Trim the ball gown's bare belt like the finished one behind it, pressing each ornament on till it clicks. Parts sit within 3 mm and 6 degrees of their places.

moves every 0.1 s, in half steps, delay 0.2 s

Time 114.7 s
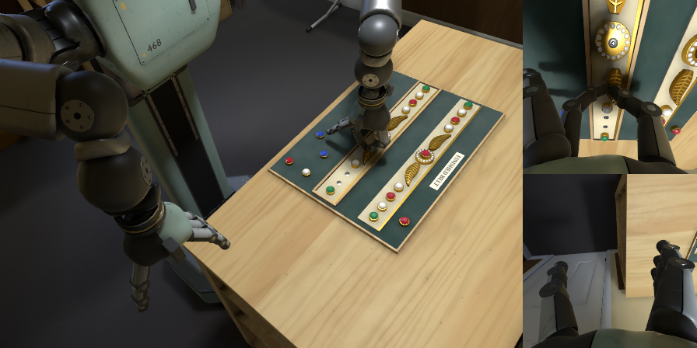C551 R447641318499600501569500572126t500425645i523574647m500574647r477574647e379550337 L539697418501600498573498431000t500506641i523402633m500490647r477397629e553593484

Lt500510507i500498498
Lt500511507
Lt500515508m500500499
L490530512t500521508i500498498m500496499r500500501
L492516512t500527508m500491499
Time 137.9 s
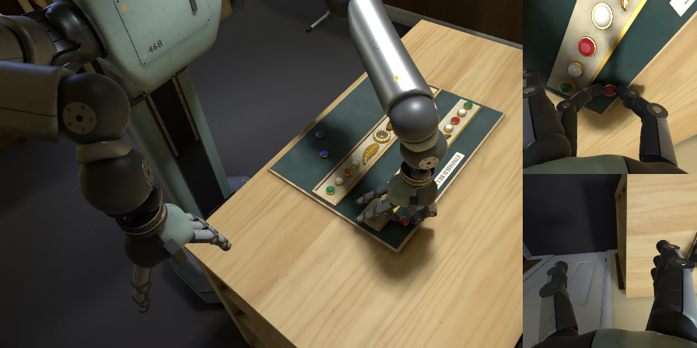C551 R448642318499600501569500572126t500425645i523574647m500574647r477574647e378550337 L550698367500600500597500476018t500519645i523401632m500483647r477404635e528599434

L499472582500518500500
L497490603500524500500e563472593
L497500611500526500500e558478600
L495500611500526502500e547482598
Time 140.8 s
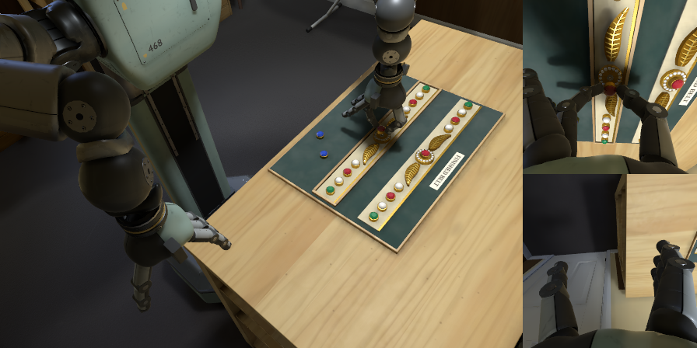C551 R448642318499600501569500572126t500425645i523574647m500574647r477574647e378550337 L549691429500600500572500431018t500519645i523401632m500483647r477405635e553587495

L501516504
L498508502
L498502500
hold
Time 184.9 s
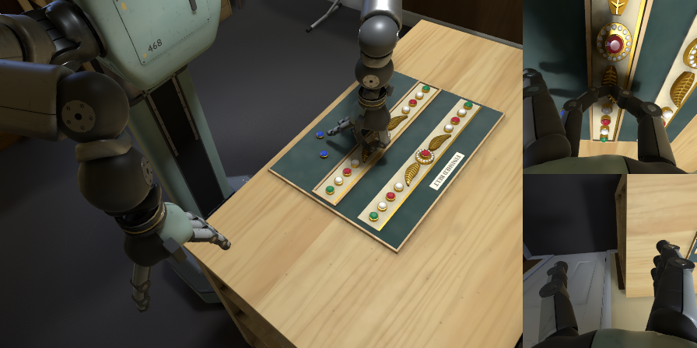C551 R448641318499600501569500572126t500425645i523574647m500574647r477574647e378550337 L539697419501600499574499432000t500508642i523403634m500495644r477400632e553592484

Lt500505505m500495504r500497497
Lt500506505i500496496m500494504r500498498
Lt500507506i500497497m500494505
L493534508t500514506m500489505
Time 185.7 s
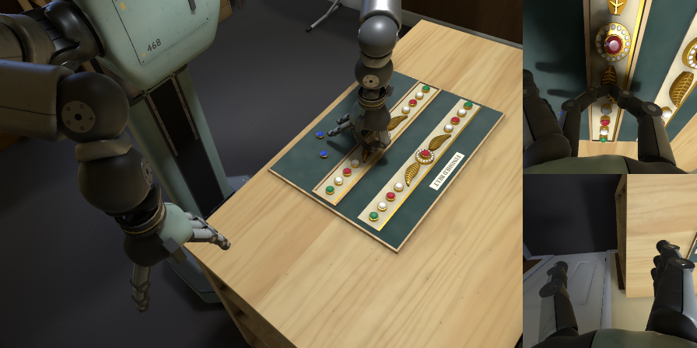C551 R448642318499600501569500572126t500425645i523574647m500574647r477574647e379550337 L539697419501600499574499432000t500509642i523397629m500492644r477401632e553593484

L492472502t500512499m500479500
L491464496t500504498m500494498
L488456490t500503498m500499498
L485448487t500506498m500497499e495466487
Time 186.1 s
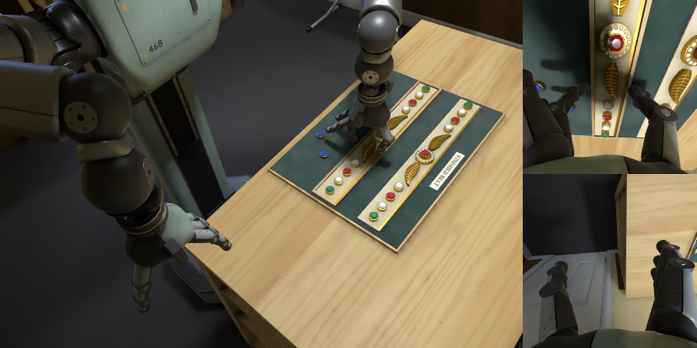C551 R448641318499600501569500572126t500425645i523574647m500574647r477574647e378550337 L538692418500600500574500432059t500538646i523397629m500461647r477401632e552590484

L485444485t500510499m500493500e490446480
L485444487t500511500m500490500e488446480
L483442487t500512500m500489500e489454486
L483444487t500513500m500488500e487452486
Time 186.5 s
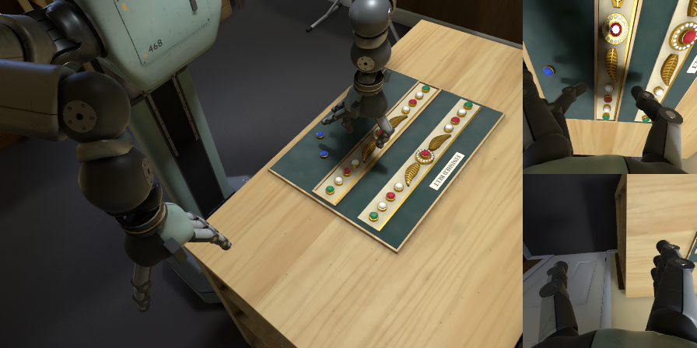C551 R448642318499600501569500572126t500425645i523574647m500574647r477574647e378550337 L535681415500600500574500432072t500545645i523397629m500456647r477401632e551580481

L485452489t500513500m500488500e487456486
L490464492t500513500m500488500
L493476495t500513500m500489500
L496486499t500514500m500489500
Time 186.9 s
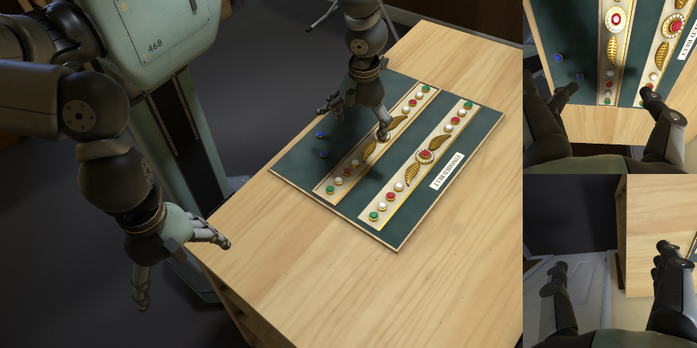C551 R448641318499600501569500572126t500425645i523574647m500574647r477574647e378550337 L532671412500600500574500432100t500559645i523397629m500441647r477401632e548571480

Lt500511500m500489500
Lt500509500m500492500
hold
Lm500499500
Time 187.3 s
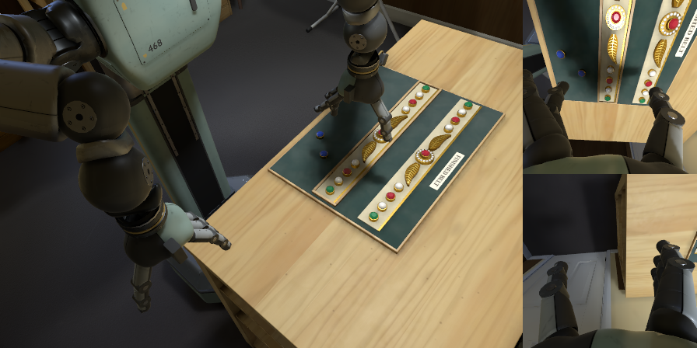C551 R448642318499600501569500572126t500425645i523574647m500574647r477574647e378550337 L531669412500600500574500432126t500573645i523397629m500427647r477401632e548571479

hold
hold
hold
Lr500496496
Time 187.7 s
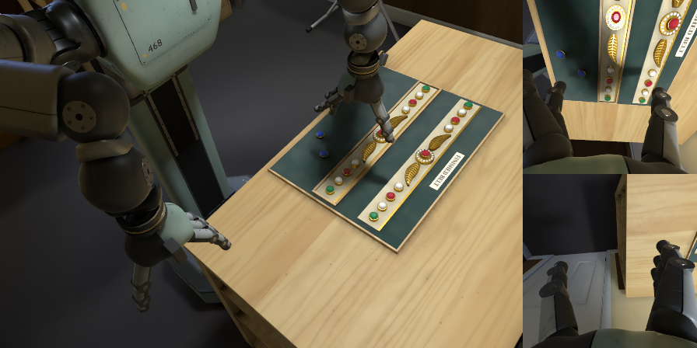C551 R448642318499600501569500572126t500425645i523574647m500574647r477574647e378550337 L531669412500600500574500432126t500576645i523397629m500426647r477401632e548571479

hold
hold
hold
hold
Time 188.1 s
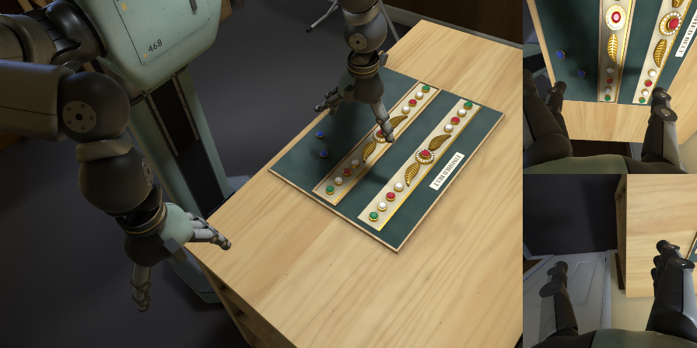C551 R448642318499600501569500572126t500425645i523574647m500574647r477574647e378550337 L531669412500600500574500432126t500576645i523397629m500426647r477400632e548571479

hold
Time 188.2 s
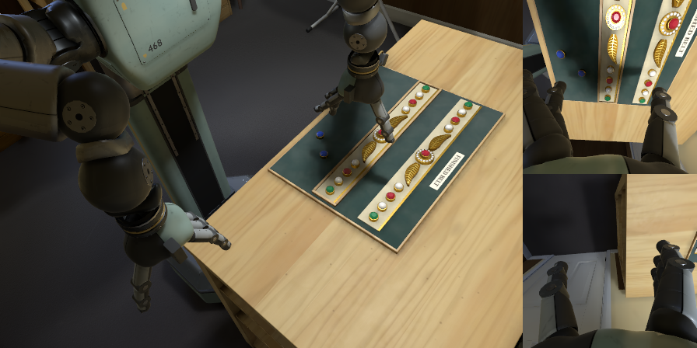C551 R448642318499600501569500572126t500425645i523574647m500574647r477574647e378550337 L531669412500600500574500432126t500576645i523397629m500426647r477400632e548571479

hold
hold
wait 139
Lr500496496
done
